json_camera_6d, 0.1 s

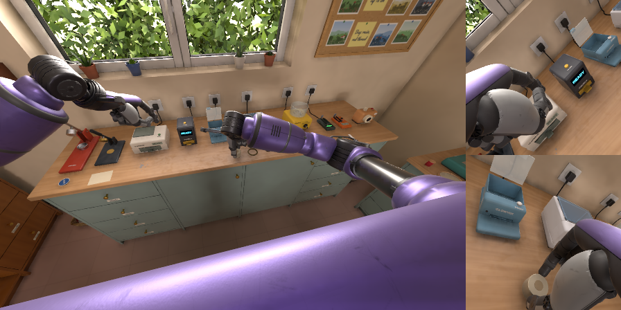R 23 -29 932, 1 67 74, 31 -71 64, 25, tips 26 46 218, 27 118 219, 11 76 120, -17 71 107, -37 70 97. L -421 -99 730, -1 69 72, -4 72 -69, 0, tips 57 -137 166, 51 -192 212, 9 -70 112, -18 -66 103, -38 -66 96. Camera 690, 0 -70 -72
{"right": {"position": [0.023, -0.029, 0.932], "rotation": [-0.952, -0.223, 0.209, 0.306, -0.706, 0.639], "gripper": 0.025, "thumb": [0.026, 0.046, 0.218], "index": [0.027, 0.118, 0.219], "middle": [0.011, 0.076, 0.120], "ring": [-0.017, 0.071, 0.107], "little": [-0.037, 0.070, 0.097]}, "left": {"position": [-0.421, -0.099, 0.730], "rotation": [0.999, 0.035, -0.025, -0.042, 0.720, -0.693], "gripper": 0.000, "thumb": [0.057, -0.137, 0.166], "index": [0.051, -0.192, 0.212], "middle": [0.009, -0.070, 0.112], "ring": [-0.018, -0.066, 0.103], "little": [-0.038, -0.066, 0.096]}}

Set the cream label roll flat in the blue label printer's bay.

{"right": {"position": [0.023, -0.030, 0.931], "rotation": [-0.952, -0.223, 0.209, 0.306, -0.706, 0.639], "gripper": 0.010, "thumb": [0.027, 0.060, 0.215], "index": [0.029, 0.105, 0.216], "middle": [0.011, 0.076, 0.115], "ring": [-0.018, 0.072, 0.102], "little": [-0.037, 0.071, 0.093]}, "left": {"position": [-0.421, -0.099, 0.730], "rotation": [0.999, 0.035, -0.025, -0.042, 0.720, -0.693], "gripper": 0.000, "thumb": [0.058, -0.136, 0.166], "index": [0.051, -0.192, 0.212], "middle": [0.009, -0.070, 0.112], "ring": [-0.018, -0.066, 0.103], "little": [-0.038, -0.066, 0.095]}}
